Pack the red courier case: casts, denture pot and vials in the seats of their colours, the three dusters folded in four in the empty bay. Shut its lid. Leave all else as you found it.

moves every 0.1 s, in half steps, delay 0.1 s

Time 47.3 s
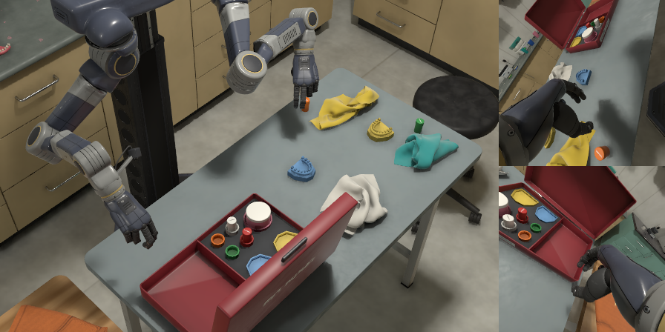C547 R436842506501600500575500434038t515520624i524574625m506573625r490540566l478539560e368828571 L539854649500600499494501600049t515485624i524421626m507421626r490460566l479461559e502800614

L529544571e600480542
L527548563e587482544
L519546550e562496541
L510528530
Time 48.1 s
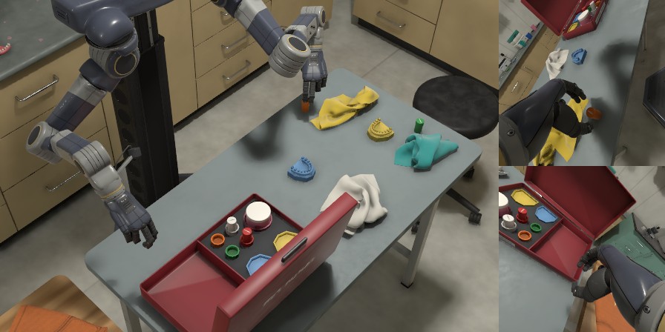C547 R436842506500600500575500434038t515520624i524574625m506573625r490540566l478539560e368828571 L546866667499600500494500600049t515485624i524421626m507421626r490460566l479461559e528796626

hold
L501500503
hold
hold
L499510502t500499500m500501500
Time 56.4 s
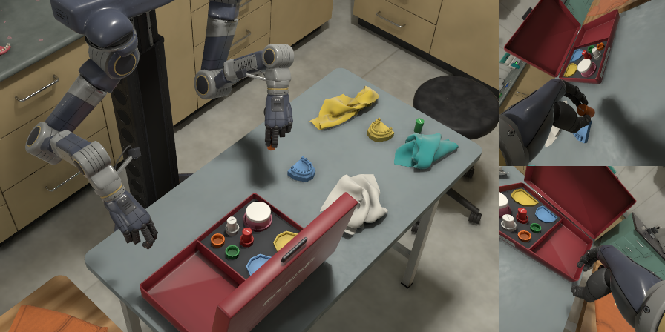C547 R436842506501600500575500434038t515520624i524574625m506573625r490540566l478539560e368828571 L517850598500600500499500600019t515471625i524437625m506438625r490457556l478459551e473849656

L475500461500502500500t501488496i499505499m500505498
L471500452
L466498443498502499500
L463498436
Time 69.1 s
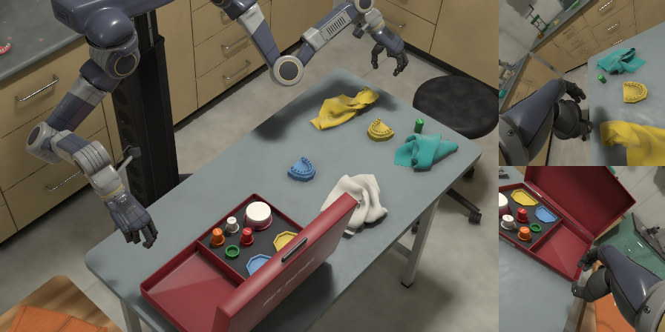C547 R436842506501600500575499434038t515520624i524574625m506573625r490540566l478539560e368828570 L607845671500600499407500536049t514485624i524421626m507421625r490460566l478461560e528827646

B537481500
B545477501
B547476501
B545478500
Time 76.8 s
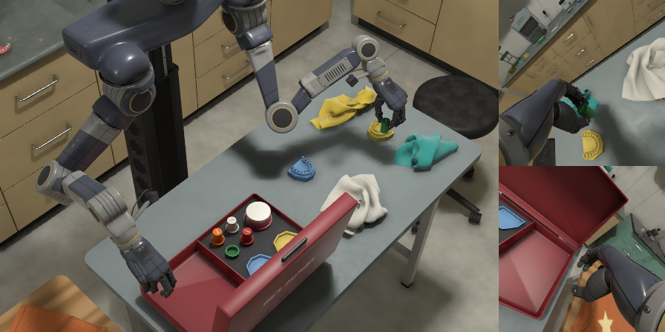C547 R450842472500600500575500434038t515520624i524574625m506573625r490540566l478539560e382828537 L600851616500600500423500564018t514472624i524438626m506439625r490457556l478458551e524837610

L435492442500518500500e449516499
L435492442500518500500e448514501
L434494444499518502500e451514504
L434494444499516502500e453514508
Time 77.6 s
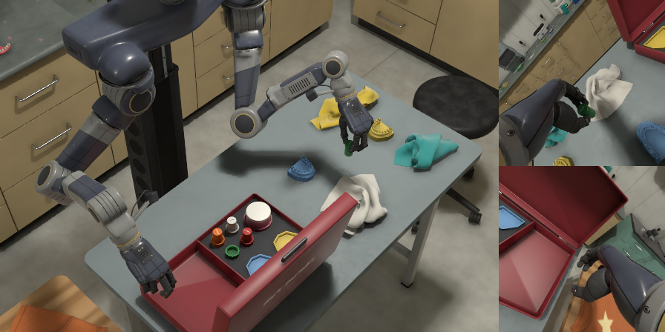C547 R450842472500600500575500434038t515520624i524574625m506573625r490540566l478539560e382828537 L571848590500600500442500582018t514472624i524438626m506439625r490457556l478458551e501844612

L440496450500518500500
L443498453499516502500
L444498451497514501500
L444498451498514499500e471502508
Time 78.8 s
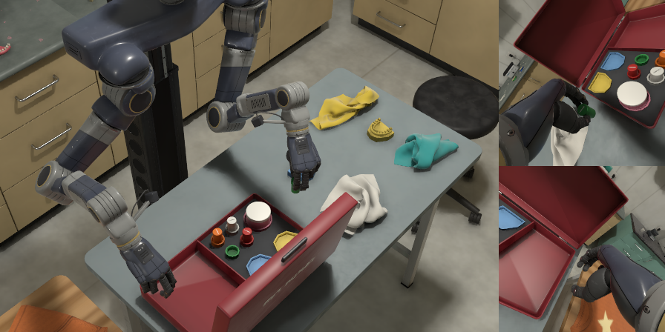C547 R450842472500600500575500434038t515520624i524574625m506573625r490540566l478539560e382828536 L532847555500600500472500596018t514472624i524438626m507439625r490457556l478458551e484846618

L442500450500514500500
L442500450498514499500
L444498451497514501500
L446498452499514502500e480484481
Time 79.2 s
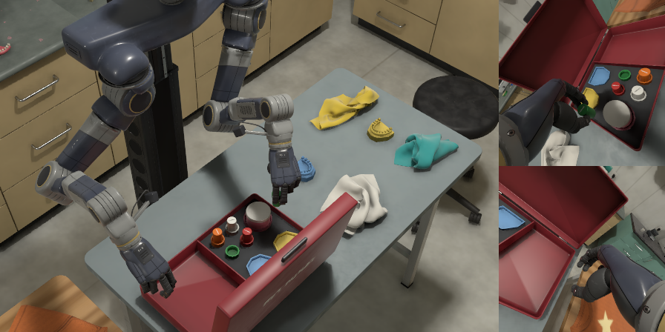C547 R450842472500600500575500434038t515520624i524574625m506573625r490540566l478539560e382828536 L519847543500600500483500599018t514472624i524438626m507439625r490457556l478458551e481845616

L445498454500514500500
L447498455500514500500
L450498457498512499500
L451500459497512501500
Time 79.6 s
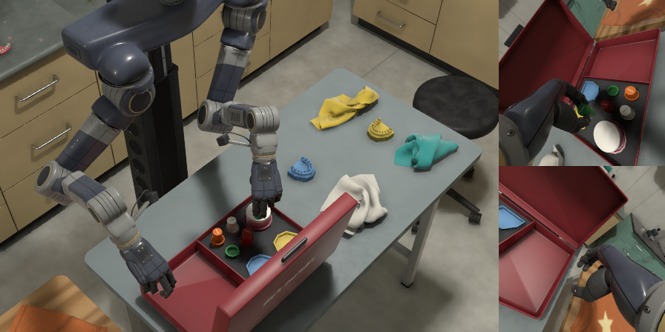C547 R450842472500600500575500434038t515520624i524574625m506573625r490540566l478539560e382828537 L507847532500600501493499600018t514472624i524438626m507439625r490457556l478458551e478841612

L452498462499514502500
L455502464500512500500
L461512467e486490493
L464522473
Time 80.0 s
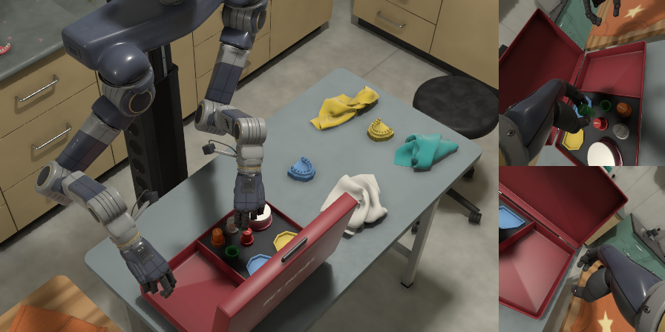C547 R450842472500600500575500434038t515520624i524574625m506573625r490540566l478539560e382828537 L497848523500600501502499600018t514472624i524438626m507439625r490457556l478458551e476839608

L471530478
L480536486
L491542495
L499542502
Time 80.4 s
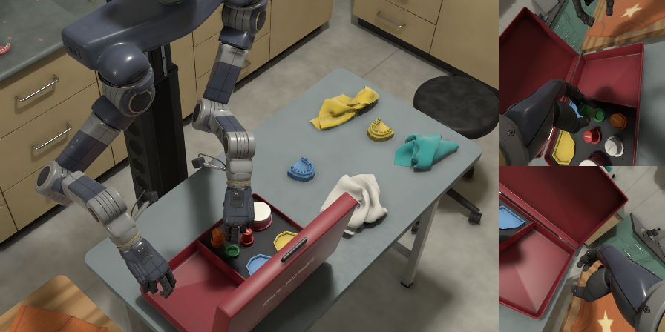C547 R450842472501600500575500434038t515520624i524574625m506573625r490540566l478539560e382828537 L492855518500600501502499600018t514472624i524438626m507439625r490457556l478458551e474838609

L501538503i499509497m499502500
L499528502
hold
hold
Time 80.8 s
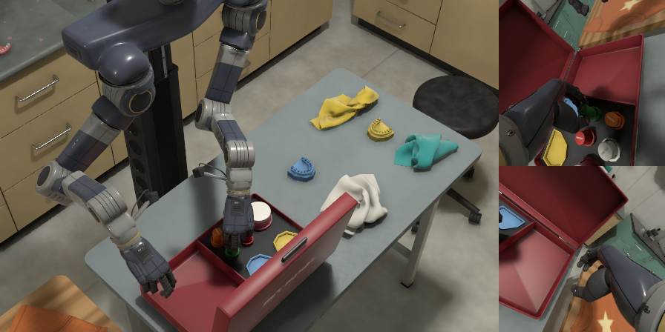C547 R450842472500600500575500434038t515520624i524574625m506573625r490540566l478539560e382828537 L492863518500600500502500600018t514472624i524438626m506439625r490457556l478458551e475841612

L500498504
hold
L501500503
L501504503
L501510503
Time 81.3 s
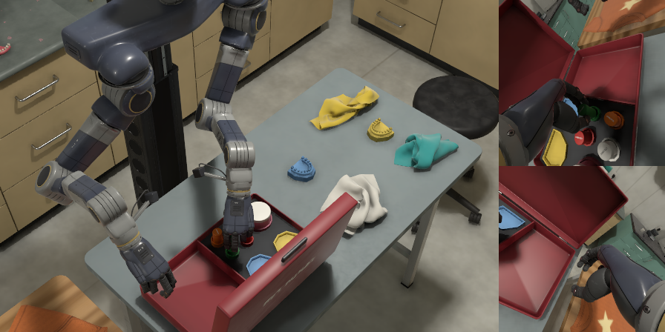C547 R450842472501600500575500434038t515520624i524574625m506573625r490540566l478539560e382828537 L492863518500600500502500600018t514472624i524438626m506439625r490457556l478458551e476841613

L501512503
L501512503
L501512503
L501512503
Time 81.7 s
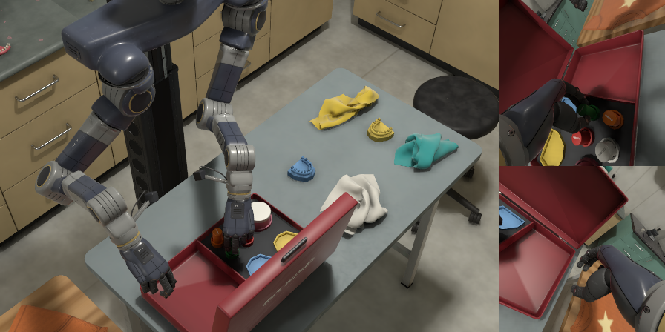C547 R450842472501600500575500434038t515520624i524574625m506573625r490540566l478539560e382828537 L492866518500600500502500600018t514472624i524438626m506439625r490457556l478458551e476842614

L501512503
hold
L498502504
L498500504
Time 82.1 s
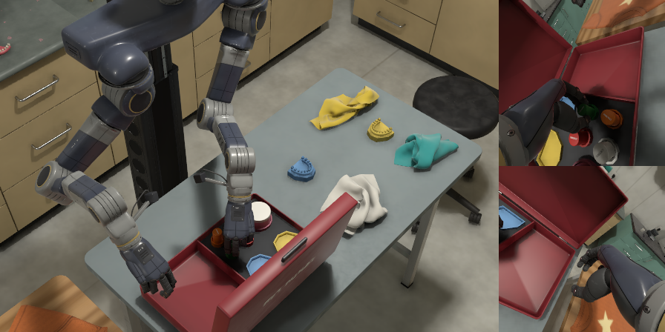C547 R450842472501600500575500434038t515520624i524574625m506573625r490540566l478539560e382828537 L492868518500600500502500600018t514472624i524438626m506439625r490457556l478458551e477843614

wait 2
Lt502494499i499505499
Lt500499500i500500501m500501500
Lt500502500i500499500m500498500
Lt500503500i500497499m500497500
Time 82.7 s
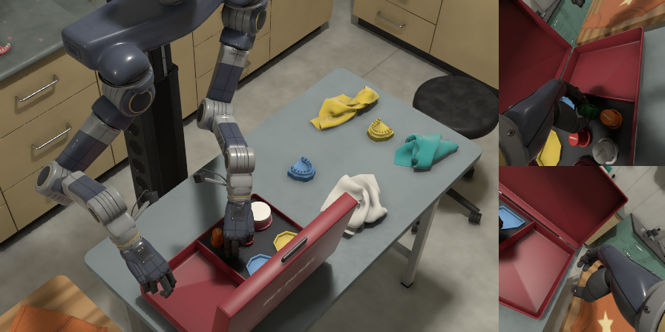C547 R450842472501600500575500434038t515520624i524574625m506573625r490540566l478539560e382828537 L492868518500600500502500600019t514472624i524438627m506439626r490457556l478458551e476843615

Lt500504500i500496499m500496500
Lt500507500i500490500m500491500r500501502l500501501
Lt501504500i499492500r501503503l501503503
Lr500501505l501502505
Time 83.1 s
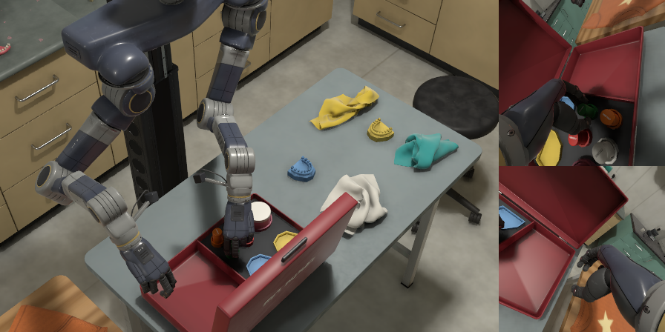C547 R450842472501600500575500434038t515520624i524574625m506573625r490540566l478539560e382828537 L492868518500600500502500600029t514477624i525432626m506433626r490457556l478459551e477843615

Lr500501504
Ll500500502
Li500501500r500500502l500499503
Lm501500500r500500502
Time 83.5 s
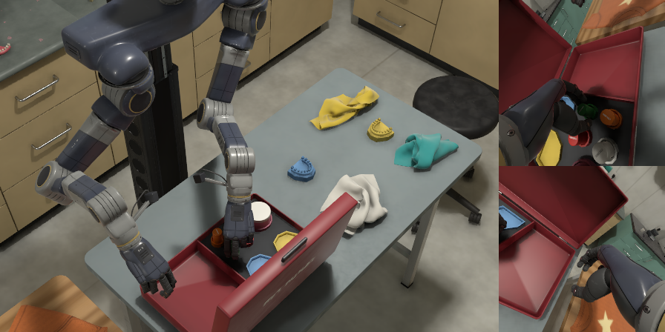C547 R450842472501600500575500434038t515520624i524574625m506573625r490540566l478539560e382828537 L492868518500600500502500600037t514479624i524427626m506428626r490459562l478461556e477843615

Lr500500502l500500502
Lr500500502l500500501
Lr500500502
Lr500500502l501500501
L501498503
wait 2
L501474503
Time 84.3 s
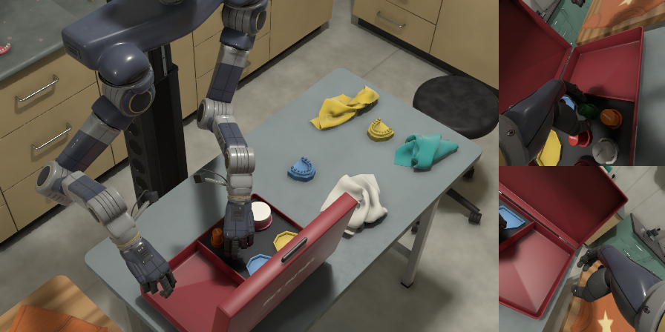C547 R450842472501600500575500434038t515520624i524574625m506573625r490540566l478539560e382828537 L492868518500600500502500600036t515479624i524428626m507428626r490459566l479461559e477843615

L501450503e487486482
L501442503e485482477
L498448504
L500468504
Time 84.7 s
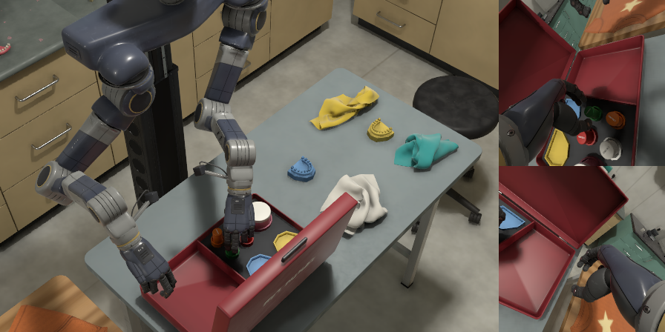C547 R450842472501600500575500434038t515520624i524574625m506573625r490540566l478539560e382828536 L492860518500600500502500600036t515479624i523428626m507428626r490459566l479461559e475840611

L501488503
hold
hold
L512496515500496500500
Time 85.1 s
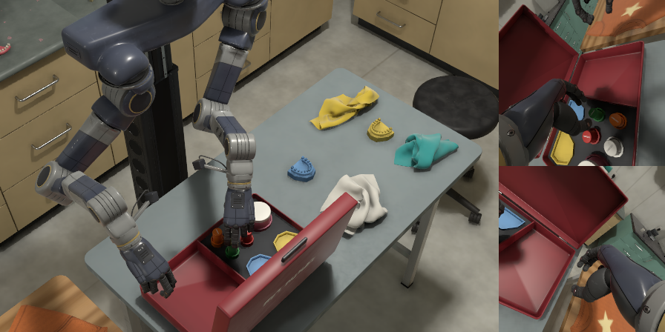C547 R450842472501600500575500434038t515520624i524574625m506573625r490540566l478539560e382828536 L492856518500600500502500600036t515479624i523428626m507428626r490459566l479461559e474839610

L526492529500494500500
L536490543500492500500
L545488552500492500500
L555486559500494500500
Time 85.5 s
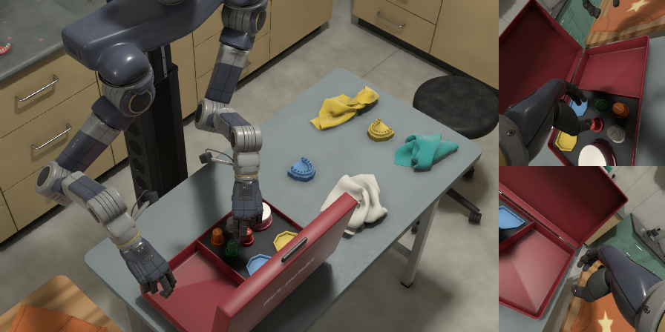C547 R450842472501600500575500434038t515520624i524574625m506573625r490540566l478539560e382828536 L498854525500600500497500600036t515479624i524428626m507428626r490459566l479461559e476841612

L560484564500494500500e512512517
L562484567500492500500
L562486567500492500500
L561490565502492501500
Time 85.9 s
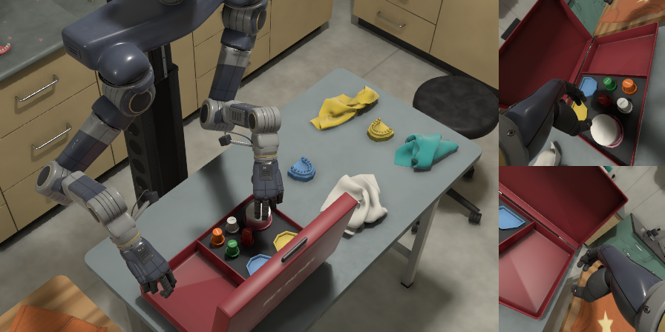C547 R450842472501600500575500434038t515520624i524574625m506573625r490540566l478539560e382828536 L512851539500600499492501600036t515479624i524428626m507428626r490459566l479461559e479845617

L558492563502494501500t500501500i500498500m500498500
L554496561500492500500
L552498560500490500500t500503500i500496500m500496500e512508513
L552500560500490500500e509506509
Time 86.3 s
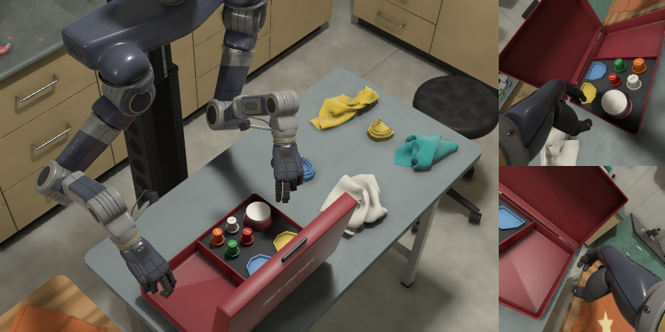C547 R450842472501600500575500434038t515520624i524574625m506573625r490540566l478539560e382828536 L524850552500600500486500599039t514480624i524426626m507426626r490459566l479461559e483848621

L553500558500490500500t501503500i500497500m500497500e513506509
L555502559503490499500t501503500i500498500m500498500
L554502561503490499500t500503500i500497500m500497500
L554500561500490500500t500503500i500497500
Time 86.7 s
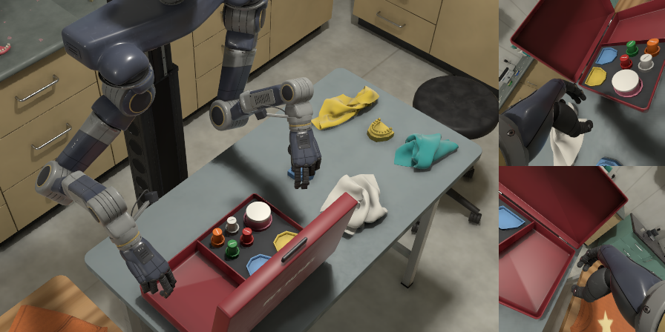C547 R450842472501600500575500434038t515520624i524574625m506573625r490540566l478539560e382828536 L536850565500600500478500598046t515483624i524423626m507422626r490459566l479461559e486849623

L555500564500490500500t500503500i500497500m500497500
L555502564500490500500t500504500i500497500m500497500
L556502562500490500500i500497500m500497500e517496488
L556502562500490500500t500504500i500497500m499497500e520494483
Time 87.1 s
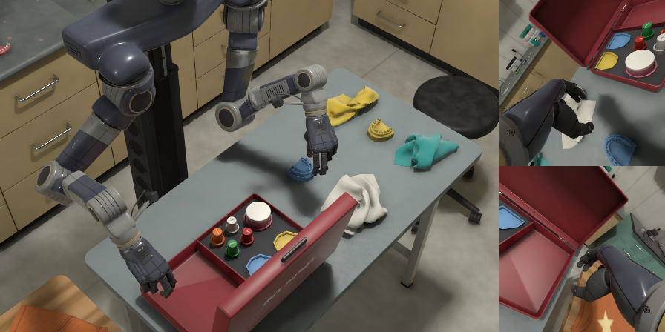C547 R450842472501600500575500434038t515520624i524574625m506573625r490540566l478539560e382828536 L548850578500600500471500596053t515487624i524419626m507419626r490459566l479461559e491850624

L554502561500490500500t500503500i500497500m499497500e525494481
L556502562500490500500t500503500i500497500m500497500e531494480
L555502564500490500500t500503500i500496500m500496500e535492480
L554504561501490498500t500503500e539490481
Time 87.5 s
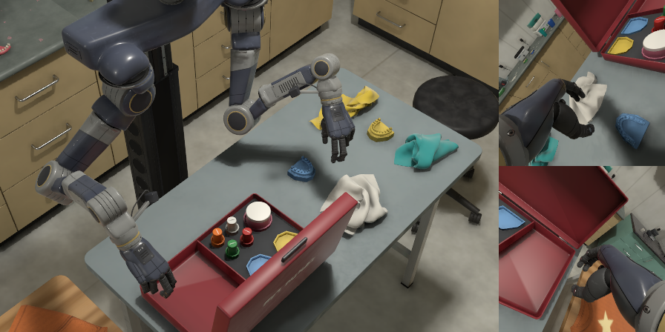C547 R450842472501600500575500434038t515520624i524574625m506573625r490540566l478539560e382828537 L561851592500600499464500593061t515491624i524415626m506415626r490459566l479461559e496849620

L552504560501490498500t500504500i500497500m500496500
L552502560500490500500i500497500
L552502560500490500500t500504500i500496500m500496500
L552504558500490500500t500503500
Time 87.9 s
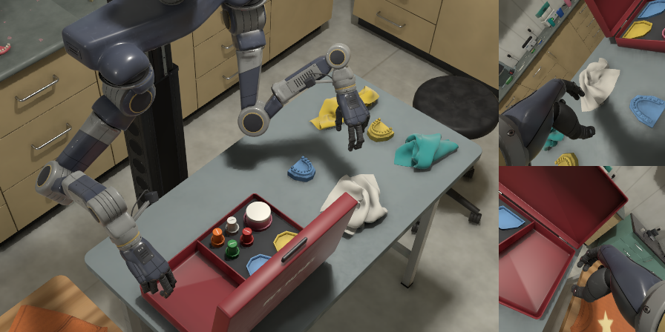C547 R450842472501600500575500434038t515520624i524574625m506573625r490540566l478539560e382828536 L572852605500600499457500590069t515495624i524411626m506411626r490459566l479461559e505847617

L550504557500492500500t500504500i500496500m500496500
L548502556501492498500e547484492
L546504555501490498500t500504500i500497500m500497500
L544504551500488500500
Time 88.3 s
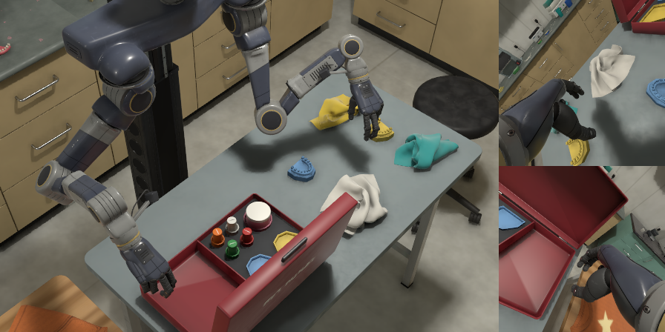C547 R450842472501600500575500434038t515520624i524574625m506573625r490540566l478539560e382828537 L583853617500600499451500587078t515499624i524406626m506406626r490459566l479461559e516844615

L543504549500490500500t500504500i500497500m500496500
L543504549501490498500
L541506548501490498500t500504500i500496500m500496500
L536506543500490500500
